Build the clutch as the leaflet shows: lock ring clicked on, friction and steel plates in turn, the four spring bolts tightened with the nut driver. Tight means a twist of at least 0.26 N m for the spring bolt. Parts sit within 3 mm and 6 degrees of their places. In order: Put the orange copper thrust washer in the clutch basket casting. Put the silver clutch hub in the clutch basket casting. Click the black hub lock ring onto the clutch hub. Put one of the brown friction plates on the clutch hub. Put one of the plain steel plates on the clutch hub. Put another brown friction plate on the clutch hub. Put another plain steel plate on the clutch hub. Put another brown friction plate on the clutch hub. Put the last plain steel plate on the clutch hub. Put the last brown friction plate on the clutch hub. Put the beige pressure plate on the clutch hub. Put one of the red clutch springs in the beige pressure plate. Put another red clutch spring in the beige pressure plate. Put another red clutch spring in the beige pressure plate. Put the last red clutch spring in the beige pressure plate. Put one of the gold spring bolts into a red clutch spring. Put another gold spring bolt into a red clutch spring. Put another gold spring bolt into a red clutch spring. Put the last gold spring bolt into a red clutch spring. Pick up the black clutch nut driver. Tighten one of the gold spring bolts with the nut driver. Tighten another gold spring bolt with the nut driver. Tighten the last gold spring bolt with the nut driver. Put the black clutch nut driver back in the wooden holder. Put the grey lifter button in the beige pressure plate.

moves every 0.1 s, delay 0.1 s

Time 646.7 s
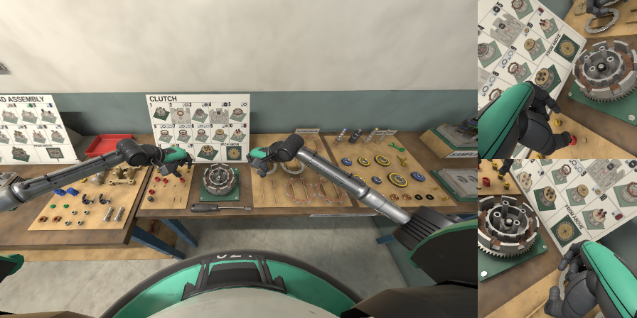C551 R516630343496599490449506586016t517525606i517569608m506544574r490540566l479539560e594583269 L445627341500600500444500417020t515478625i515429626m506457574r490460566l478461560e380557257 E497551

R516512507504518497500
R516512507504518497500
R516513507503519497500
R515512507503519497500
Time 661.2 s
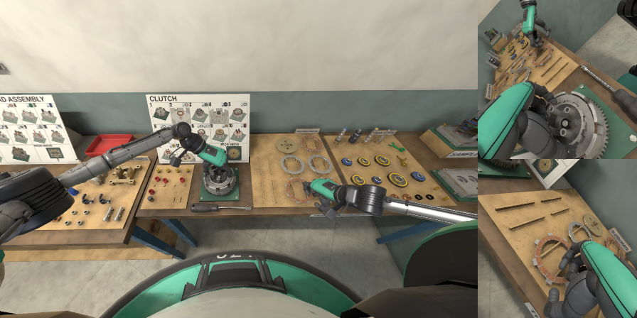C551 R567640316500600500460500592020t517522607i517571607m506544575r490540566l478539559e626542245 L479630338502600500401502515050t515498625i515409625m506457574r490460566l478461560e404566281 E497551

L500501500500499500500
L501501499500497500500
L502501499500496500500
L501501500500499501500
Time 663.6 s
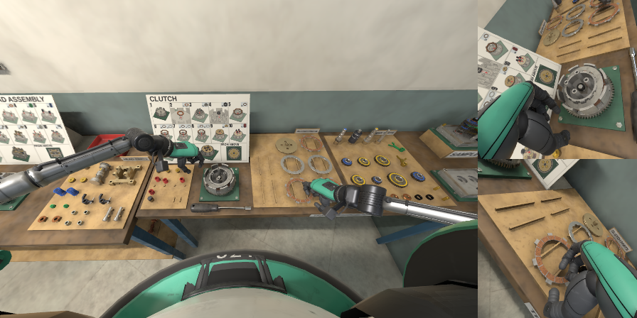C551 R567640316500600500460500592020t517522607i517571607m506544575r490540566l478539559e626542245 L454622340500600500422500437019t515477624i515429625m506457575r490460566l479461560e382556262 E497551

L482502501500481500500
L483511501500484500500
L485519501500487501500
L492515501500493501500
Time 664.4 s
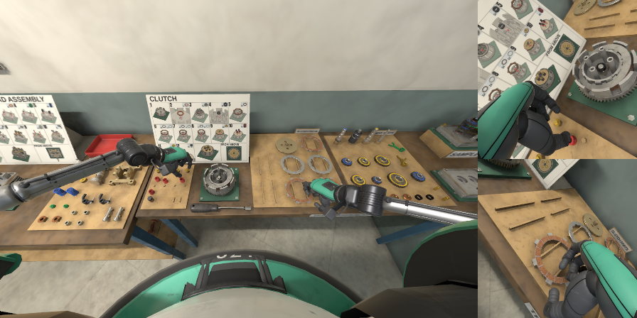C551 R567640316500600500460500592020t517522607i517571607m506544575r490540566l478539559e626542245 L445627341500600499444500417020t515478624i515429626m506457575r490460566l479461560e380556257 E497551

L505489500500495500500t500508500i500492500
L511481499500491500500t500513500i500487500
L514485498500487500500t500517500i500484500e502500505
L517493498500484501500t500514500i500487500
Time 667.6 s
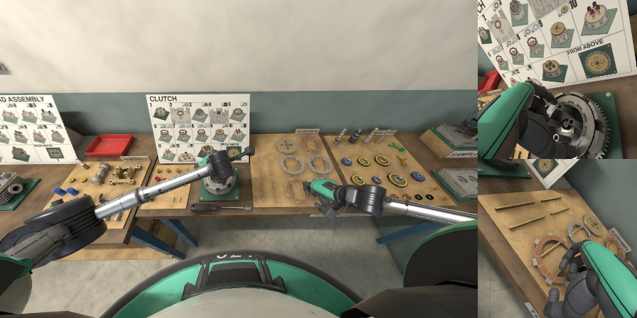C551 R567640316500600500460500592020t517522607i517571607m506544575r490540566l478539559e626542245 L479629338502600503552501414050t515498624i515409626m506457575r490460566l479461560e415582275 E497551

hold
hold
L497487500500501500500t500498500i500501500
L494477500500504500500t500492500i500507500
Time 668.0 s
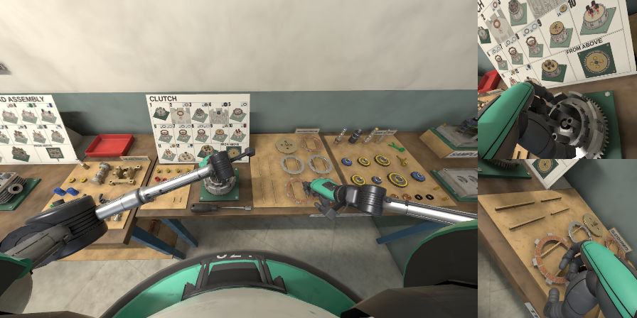C551 R567640316500600500460500592020t517522607i517571607m506544575r490540566l478539559e626542245 L479630338502600503552501414050t515498625i515409626m506457575r490460566l479461560e415582275 E497551

L489480501500510500500t500489500i500511500e479487500
L484491501500516501500t500489500i500510500
L480497501500519500500t500490500i500510500
R499499500 L480498501499520500500t500490500i500510500
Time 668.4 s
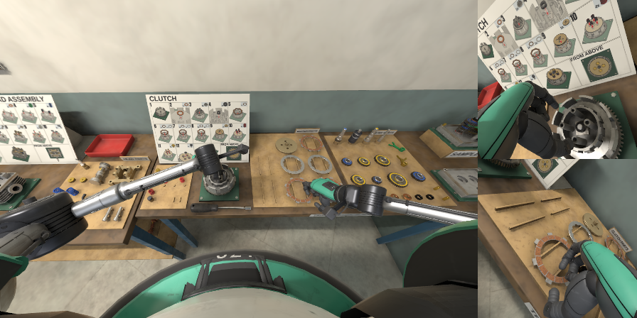C551 R567640316500600500460500592020t517522607i517571607m506544575r490540566l478539559e626542245 L474623339501600503536502407034t515487625i515420626m506457575r490460566l479461560e407577274 E497551

L480498502499520500500t500492500i500505500
L480498502500520500500t500498500i500505500
L480498502500520500500t500497500
L479498502500520500500t501494499i501510498m500500499r500500499l500500499
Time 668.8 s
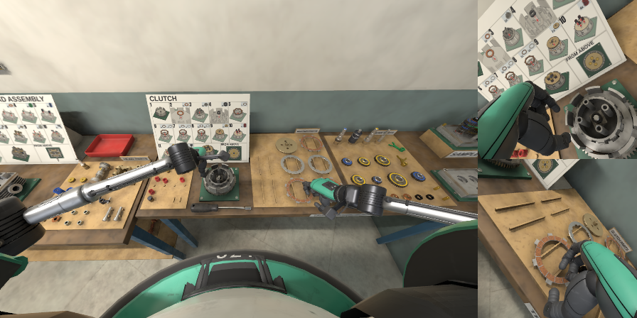C551 R567639316500600500460500592020t517522607i517571607m506544575r490540566l478539559e626542245 L465622339501600501507501400023t515480625i515427626m506457575r490460566l479461560e395571268 E497551

L479498502500519500500t500498500i500501500r500501500l501500500
L480498502500519500500
L480498501499520499500m500499501
L480499501499520500500e485479490
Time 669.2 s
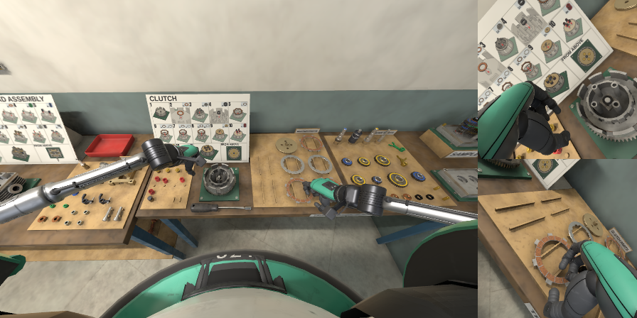C551 R567639316500600500460500592020t517522607i517571607m506544575r490540566l478539559e627542245 L457621340500600501478501402019t515477624i516429626m506457574r490460566l479461560e386563262 E497551

L481500502500519500500r500499500e488480493
L482502502500519500500e491485494
L483511501499516500500
L485518501500512500500
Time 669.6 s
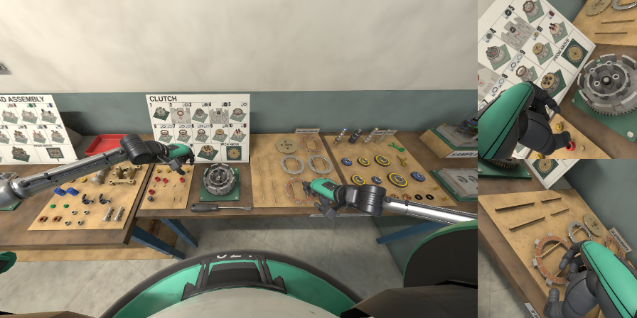C551 R567640316500600500460500592020t517522607i517571607m506544575r490540566l478539559e626542245 L448622341500600500452500412020t515478625i515429626m506456575r490460566l479461560e380555259 E497551

L491514501500507500500
L497506500
hold
hold
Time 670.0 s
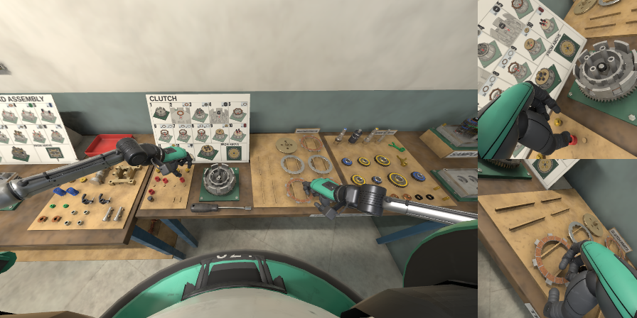C551 R567639316500600500460500592020t517522607i517571607m506544575r490540566l478539559e627542245 L445627341500600500444499417020t515478625i515429626m506456575r490460566l479461560e380555258 E497551

hold
hold
R499507502
R498514505
R498516504
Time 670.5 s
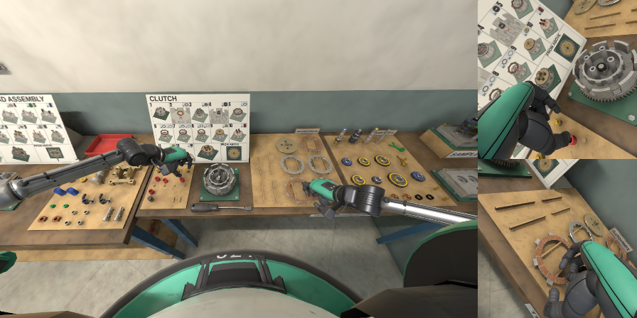C551 R567642317500600500460500592020t517522607i517571607m506544575r490540566l478539559e626543245 L445627341500600500445499417020t515478625i515429626m506456575r490460566l479461560e380555258 E497551

R499514501
hold
R500502500
hold
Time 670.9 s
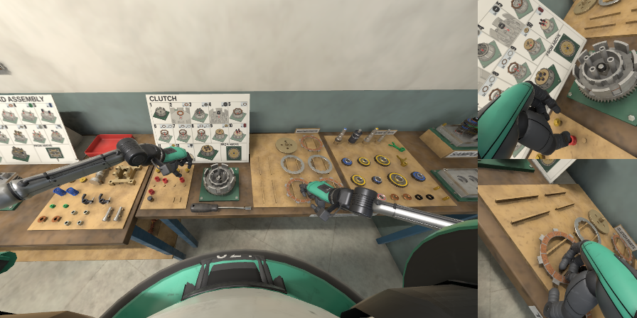C551 R566646317500600500460500592020t517522607i517571607m506544575r490540566l478539559e625550244 L445627341500600500445499417020t515478625i515429626m506456575r490460566l479461560e380555258 E497551

R500500500t500502500i500498500
Rt500505500i500495501
hold
Ri500495500
Ri501494500
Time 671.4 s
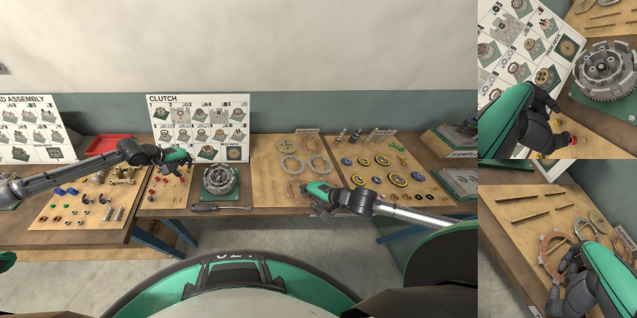C551 R566646317500600500460500592014t517527607i517567608m506544575r490540566l478539559e625550244 L445627341500600500445499417020t515478625i515429626m506456575r490460566l479461560e380555258 E497551

Rt501501500i501494500
Rt501502500i501494500
Rt501503500i501494500
Rt500504500i501494500
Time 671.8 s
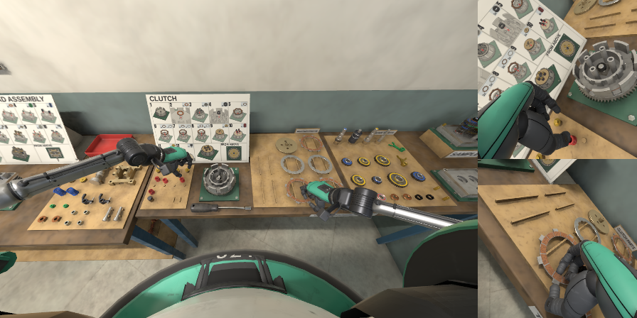C551 R566646317500600500460500592008t518529607i518560608m506544575r490540566l478539559e625550244 L445627341500600500445499417020t515478625i515429626m506456575r490460566l479461560e380555258 E497551

Rt500504500i500497500
Rt500501499i500498498m500500499
Rt500503498i500496497m500500497r500500498l501501498
R500500500r500500497
R500495500t500504498i501494497m500500497l501500497
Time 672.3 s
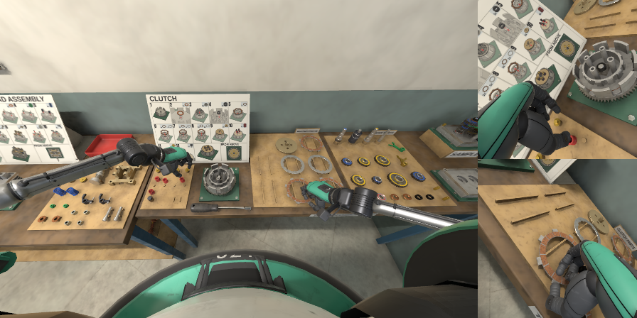C551 R566646317500600500460500592006t518531607i518558608m506544573r490540565l479539558e625550244 L445627341500600500445499417020t515478625i515429626m506456575r490460566l479461560e380555258 E497551

R500490500m500500497r500500497l500500498
R500482500501500500500m500500497r500500497l500500498
R501477500m500500497l500500498
R500483500501500501500t500502498i501495497m500500497r500501498l500501498
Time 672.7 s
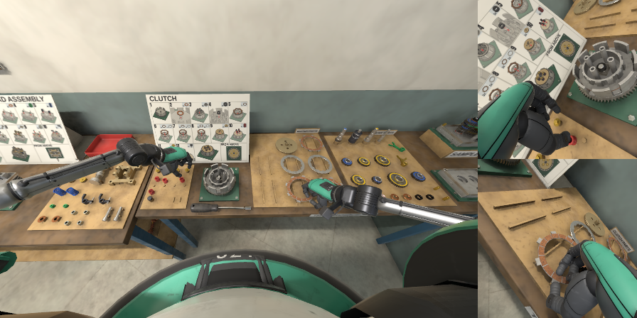C551 R566641317500600501460499592005t518532607i518559609m506544569r490540561l479540556e626546245 L445627341500600500445499417020t515478625i515429626m506456575r490460566l479461560e380555258 E497551

Rt500501499i501495498
R500499500m500500499
hold
R497498500m500500501
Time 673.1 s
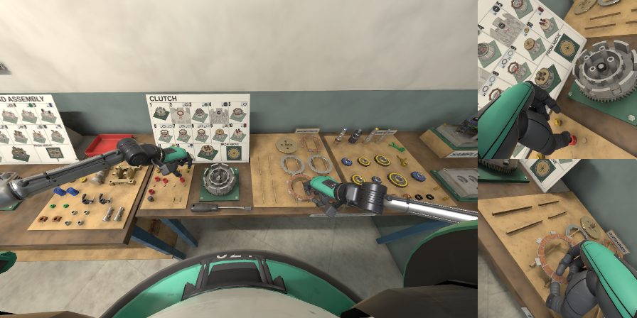C551 R566638317499600502460498592005t518531607i518559609m506544567r491541560l479540554e627541246 L445627341500600500445499417020t515478625i515429626m506456575r490460566l479461560e380555258 E497551

R481488503499499499500
R463478506498498499500
R452476508498495499500e491534507
R449480508499491499500
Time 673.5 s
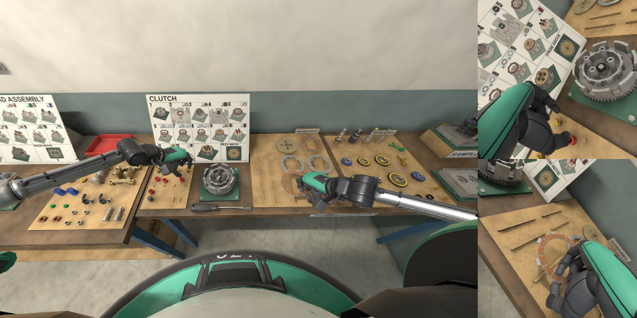C551 R556632319500600500459500591005t518531607i518559609m506544568r490541560l479540554e626546246 L445627341499600500445499417020t515478625i515429626m506456575r490460566l479461560e380555258 E497551

R447483509499490500500
R447486508499490500500
R447488509499490500500
R447491509499491499500
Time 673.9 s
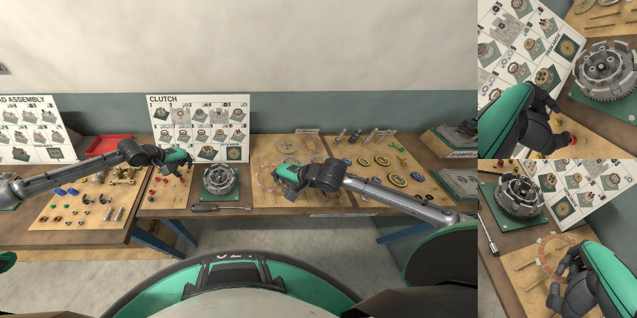C551 R531625323501600498444502583005t518531607i518559609m506544568r491541560l479540554e614570255 L445628341499600500445499417020t515478625i515429626m506456575r490460566l479461560e380555258 E497551

R446495509499492499500
R446498509499492500500
R446500508499491500500t499502498i501495497
R446500508499492500500m500500499
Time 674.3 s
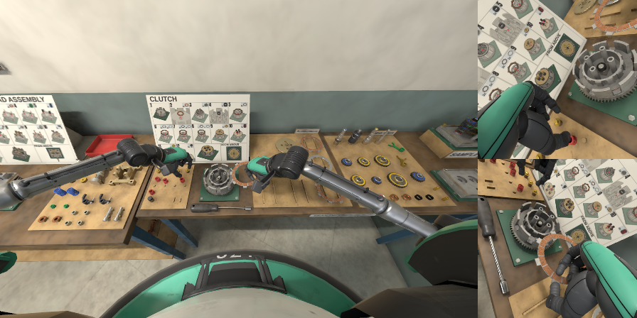C551 R508624327503600496435505575005t518531607i518559609m506544568r491541560l479540554e596583268 L445628341499600500445499417020t515478625i515429626m506456575r490460566l479461560e380555258 E497551

R447502509500494500500t499503498i501494497r499501499l500500499
R451503508500495500500t500503498m500500498r499501498
R469502504i501493496
R489500501t500504497m500500498l500501499
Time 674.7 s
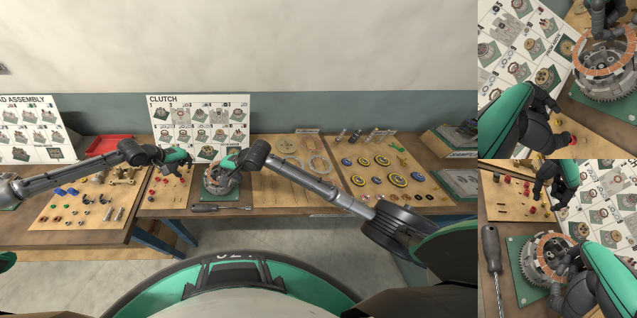C551 R490625329504600495429506570005t517532607i518559609m506544566r490542559l478541553e582587275 L445628341499600500445499417020t515478625i515429626m506456575r490460566l479461560e380555258 E497551

R500500500i502492495m500501498r500501498l500501499
Rt500503498i501494497l500501499
Rt501501498i501495497r500500499
Rm500499502r500499501l501499501
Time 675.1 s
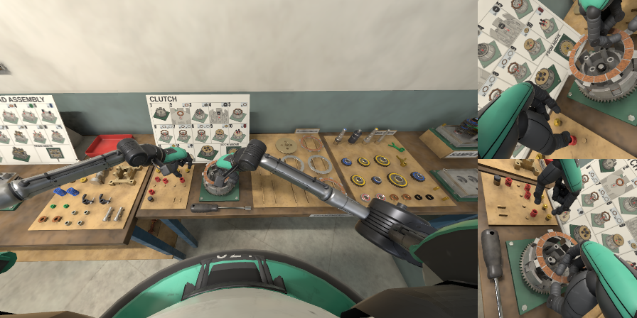C551 R488625329503600495429506570006t517531607i518559609m506545564r490543557l478542552e579588276 L445627341500600500445499417020t515478625i515429626m506456575r490460566l479461560e380555258 E497551

R500502500498502501500r500499502l501499502
R499507501494506502500m500499503
R499512501493507502500
R500516500e498502500
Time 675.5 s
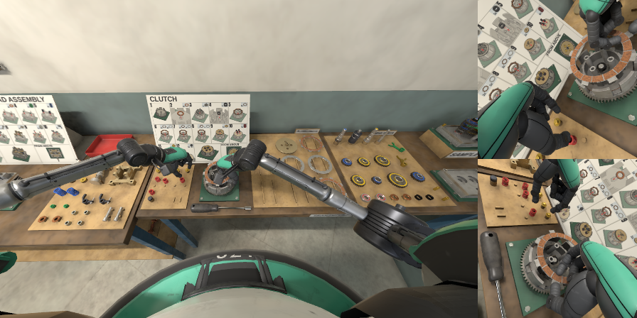C551 R488627330501599490433508574005t518531607i518559609m506544567r490542559l479541554e579588276 L445628341500600500445499417020t515478625i515429626m506456575r490460566l479461560e380555258 E497551

R500513499
R500506499
R500501500
hold
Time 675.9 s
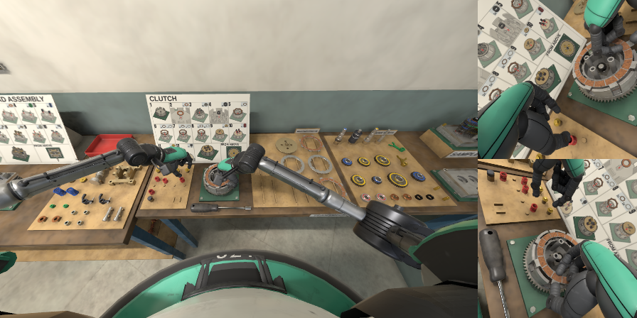C551 R488631329501599488434509575005t518531607i518558609m506544567r490542559l479541554e578589276 L445627341500600500445499417020t515478625i515429626m506456575r490460566l479461560e380555258 E497551

hold
R500502500500499500500t500505498i501493497m500500501r500500501l500500501
R500504500501498501500m500500501
Rt500502499i500498499m500501500r500499500l501500500
Rt500499500i500501500m500500499r500500499l500500499
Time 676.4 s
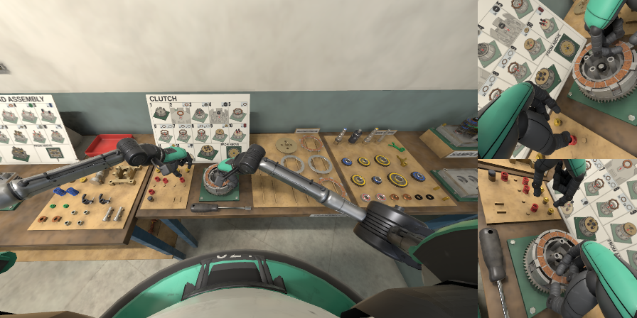C551 R488632329500599489433508574005t517531607i518558609m506543568r490542560l478541555e578589275 L445627341500600500445499417020t515478625i515429626m506456575r490460566l479461560e380555258 E497551

Rt500498500
Rt500496501i500502500
Rt500496499i500503499
Rt500495500i499508499m500500502r500500501l501500501
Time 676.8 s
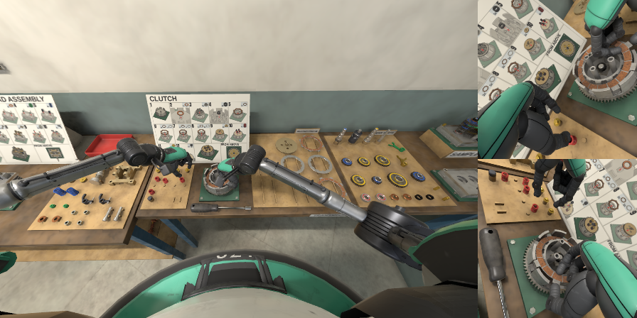C551 R488632330500599489433508574009t517529608i518561609m507544567r490542559l478541554e579589275 L445627341500600500445499417020t515478625i515429626m506456575r490460566l479461560e380555258 E497551

Rt500498499m500499504r500499503l501499503
Rm500499505r500498503l501499504
Rt500501499i500501499m500499506r500498503l500499504
Rm500501505r500499503
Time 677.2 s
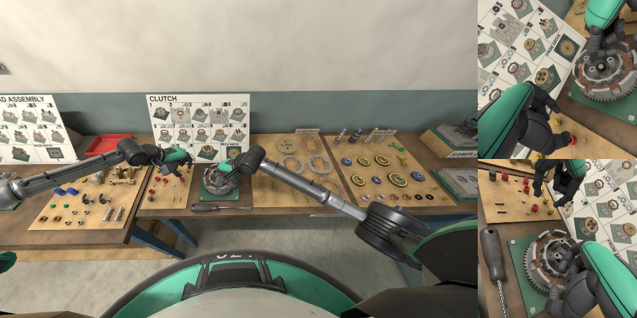C551 R488632329500599489433508574014t517526607i517568608m507542570r490540562l479540557e579589275 L445627341500600500445499417020t515478625i515429626m506456575r490460566l479461560e380555258 E497551

Rt500501500i500499500m499501505l500500502
Rm499502505r500500502
Rm499503504
Rr500501501
R501499501t500499500i500501500r500501501
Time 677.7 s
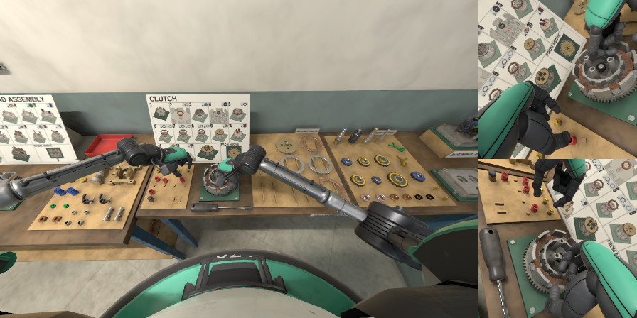C551 R488632330500599489433508574014t517527607i517567608m506543576r490539565l479539559e579589275 L445627341500600500445499417020t515478625i515429626m506456575r490460566l479461560e380555258 E497551

R507488503m500502501
R517477505
R533480509m500500499
R546492512m500499498
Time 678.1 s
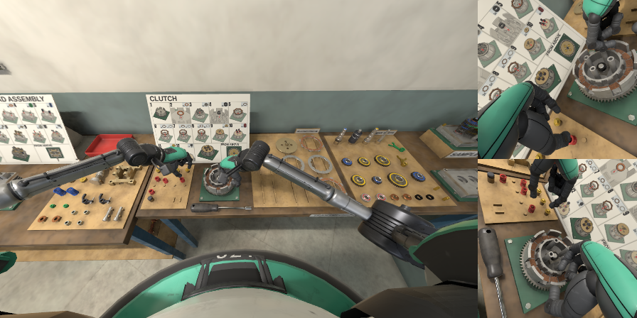C551 R492627330500599489433508574016t517526607i517569608m506545577r490540566l479539559e582587275 L445627341500600500445499417020t515478625i515429626m506456575r490460566l479461560e380555258 E497551

R552501514500501500500
R551505514500504500500
R548507512501510499500m500499499
R546509511502516499500
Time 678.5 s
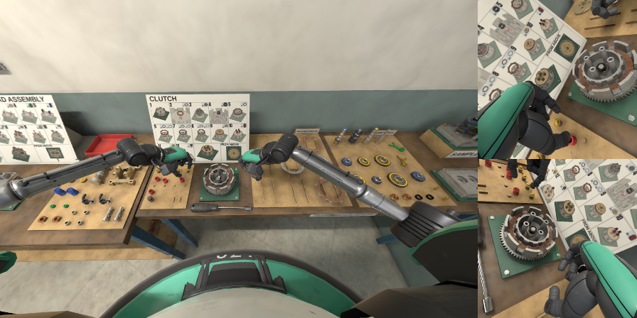C551 R512626336500599490435508575016t517526607i517568608m506544575r490540566l479539559e595582271 L445627341500600500445499417020t515478625i515429626m506456575r490460566l479461560e380555258 E497551

R544511511503518499500
R544512511503518498500
R544513511503519498500
R544513511503519499500
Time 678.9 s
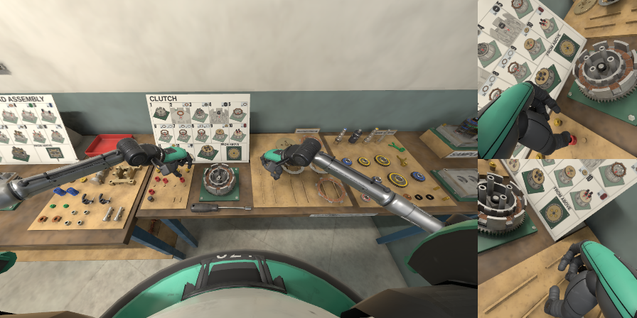C551 R531631341499600493455506589016t517526607i517568608m506544575r490540566l479539559e604578263 L445627341500600500445499417020t515478625i515429626m506456575r490460566l479461560e380555258 E497551

R543513512503518499500
R543512512503518498500
R544512511503519498500
R541512510503518499500
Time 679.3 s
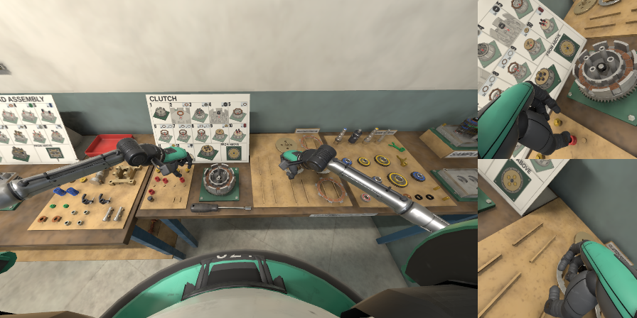C551 R550636346499600497481502598016t517526607i517568608m506544575r490540566l479539559e608577257 L445627341500600500445499417020t515478625i515429626m506456575r490460566l479461560e380555258 E497551

R525508506502511499500
R509503502
hold
hold
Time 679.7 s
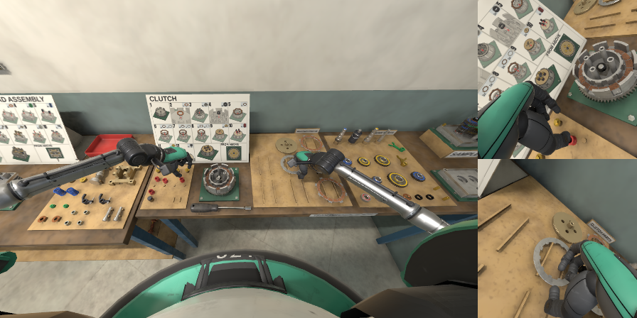C551 R561640349500600500498500600016t517526607i517568608m506544575r490540566l479539559e609577254 L445627341500600500445499417020t515478625i515429626m506456575r490460566l479461560e380555258 E497551

hold
hold
R499508502500501500500
R499515504
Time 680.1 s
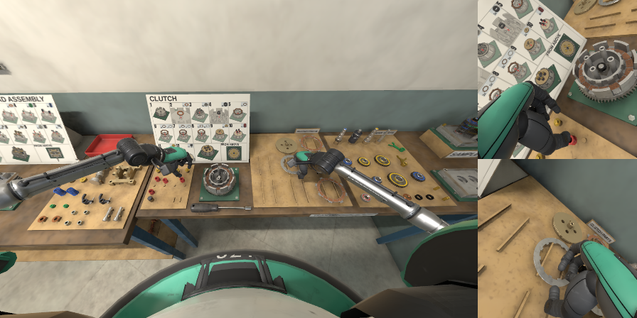C551 R561640349500600500498500600016t517526607i517568608m506544575r490540566l479539559e608577255 L445627341500600500445499417020t515478625i515429626m506456575r490460566l479461560e380555258 E497551

R499517503
R499514501
R499508499
hold
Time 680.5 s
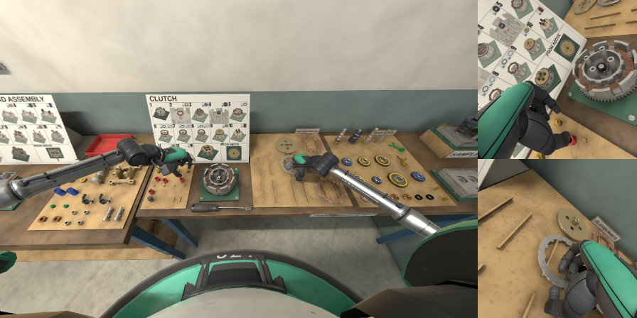C551 R561646350500600500499500600016t517526607i517568608m506544575r490540566l479539559e606580255 L445627341500600500445499417020t515478625i515429626m506456575r490460566l479461560e380555258 E497551

R501500500
Rt500503500i500497500
Rt500505500i500495500
Ri500495500
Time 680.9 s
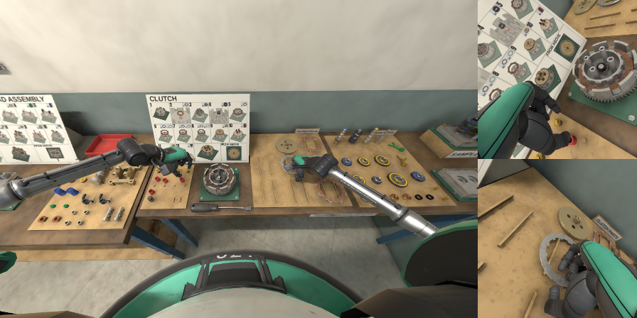C551 R561647350500600500499500600015t517526607i517568608m506544575r490540566l479539559e606580255 L445627341500600500445499417020t515478625i515429626m506456575r490460566l479461560e380555258 E497551

Ri501494500
Ri501494500
Rt500501500i501494500
Rt500502500i500494500
